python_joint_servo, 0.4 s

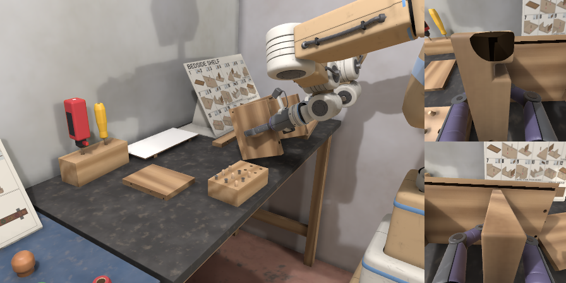R joints 76 3 -115 95 -75 -79 -80, 494 -99 114, 88 0 -47, 0 -100 0, 8, tips 0 -13 145, 0 12 146. L joints 73 2 -110 92 -73 -81 -86, 492 80 113, 88 0 -47, 0 -100 0, 8, tips 0 12 145, 0 -13 146. Torso joints 530. Base. Camera 18 873 430, 57 -74 -36, -79 -62 0
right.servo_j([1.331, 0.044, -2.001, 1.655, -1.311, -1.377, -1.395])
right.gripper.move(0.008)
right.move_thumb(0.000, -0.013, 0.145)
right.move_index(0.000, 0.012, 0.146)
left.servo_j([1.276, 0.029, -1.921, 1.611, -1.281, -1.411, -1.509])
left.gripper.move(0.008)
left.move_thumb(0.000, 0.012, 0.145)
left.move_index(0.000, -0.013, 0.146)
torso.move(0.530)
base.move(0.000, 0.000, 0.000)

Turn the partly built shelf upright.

right.servo_j([1.481, 0.119, -1.887, 1.703, -1.264, -0.928, -1.556])
right.gripper.move(0.000)
right.move_thumb(0.000, 0.027, 0.116)
right.move_index(0.000, -0.038, 0.101)
left.servo_j([1.377, 0.088, -1.747, 1.630, -1.352, -0.997, -1.625])
left.gripper.move(0.000)
left.move_thumb(0.000, -0.025, 0.117)
left.move_index(0.000, 0.038, 0.102)
